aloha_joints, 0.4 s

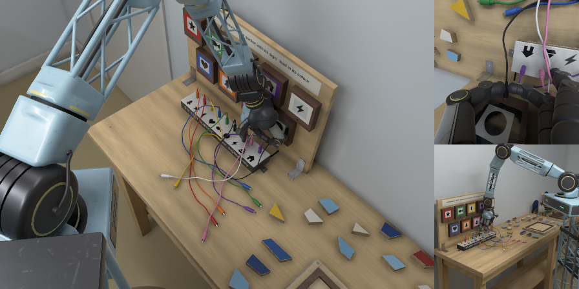R joints 31 63 -17 101 -21 13 -56, 477 -538 105, -15 -32 -93, 75 57 -32, 3, tips 0 -14 160, 30 95 176, 0 12 162, -30 94 177. Torso joints 822. Base. Camera -302 -284 1156, 60 -6 -80, -10 -99 0
[0.537, 1.092, -0.304, 1.763, -0.373, 0.234, -0.985, 0.02, 0.000, -0.014, 0.160, 0.030, 0.095, 0.176, 0.000, 0.012, 0.162, -0.030, 0.094, 0.177, 0.822, 0.000, 0.000, 0.000]

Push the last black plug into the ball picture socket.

[0.472, 1.094, -0.377, 1.823, -0.382, 0.095, -0.955, 0.00, 0.000, 0.008, 0.144, 0.030, 0.094, 0.176, 0.000, -0.021, 0.136, -0.030, 0.094, 0.176, 0.822, 0.000, 0.000, 0.000]
